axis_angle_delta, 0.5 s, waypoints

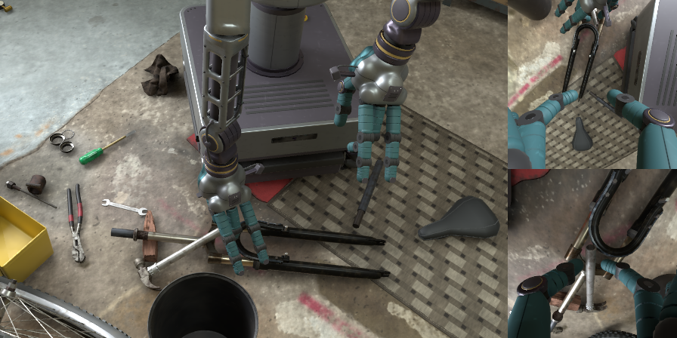R 508 -241 111, 7 3 -100, 95 30 8, 36, tips 0 -34 232, 37 164 207, 0 31 234, -37 165 206. L 501 64 441, 1 -21 -98, -100 -5 0, 60, tips 0 46 232, 37 -164 206, 0 -43 235, -37 -164 207. Camera 1372 -420 1402, -62 18 -76, 20 98 7

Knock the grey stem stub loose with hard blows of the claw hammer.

right position: 0.1 0.0 -1.2; rotation: -0.70 -0.07 -0.71 0.4; thumb: 0.0 0.0 0.0; index: 0.0 0.0 0.0; middle: 0.0 0.0 0.0; ring: 0.0 0.0 0.1
left position: 0.0 0.0 0.0; gripper: 6.1; thumb: 0.0 0.0 0.0; index: 0.0 0.0 0.1; middle: 0.0 0.0 0.0
